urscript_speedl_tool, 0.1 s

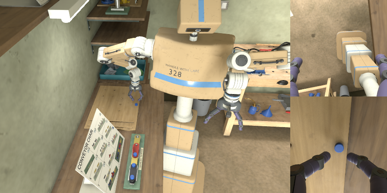R -75 1089 1326, 0 100 0, 100 0 -8, 28, tips 0 -23 146, 0 22 147. L 338 716 697, 0 100 0, -96 0 28, 126, tips 0 75 146, 0 -74 147. Base. Camera 1160, 0 63 78, 100 0 0

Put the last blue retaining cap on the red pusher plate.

speedl(in_tool([0.008, 0.007, 0.070, 0.00, 0.00, 0.00]), a=5) # right
rq_move(198) # right
set_thumb([0.000, 0.000, 0.000]) # right
set_index([0.000, 0.000, 0.000]) # right
speedl(in_tool([0.000, 0.000, 0.000, 0.00, 0.00, 0.00]), a=5) # left
rq_move(0) # left
set_thumb([0.000, 0.000, 0.000]) # left
set_index([0.000, 0.000, 0.000]) # left
set_base([0.000, 0.000, 0.00])
